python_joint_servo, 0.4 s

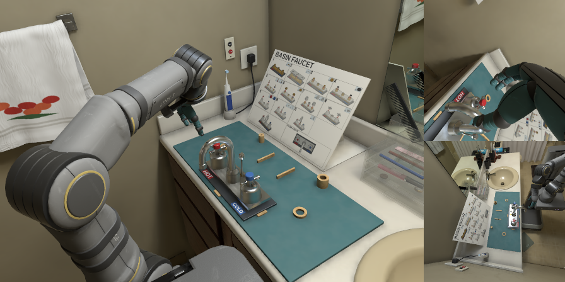R joints 55 -17 -1 107 27 62 -67, 312 -249 259, 0 -20 -98, 100 0 0, 57, tips 13 4 104, 20 74 105, 5 74 105. Torso joints 451. Base. Camera -302 -14 630, 77 -35 -54, -47 -87 -11
arm.servo_j([0.966, -0.295, -0.016, 1.869, 0.475, 1.078, -1.170])
arm.gripper.move(0.057)
arm.move_thumb(0.013, 0.004, 0.104)
arm.move_index(0.020, 0.074, 0.105)
arm.move_middle(0.005, 0.074, 0.105)
torso.move(0.451)
base.move(0.000, 0.000, 0.000)

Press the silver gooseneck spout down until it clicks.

finish()
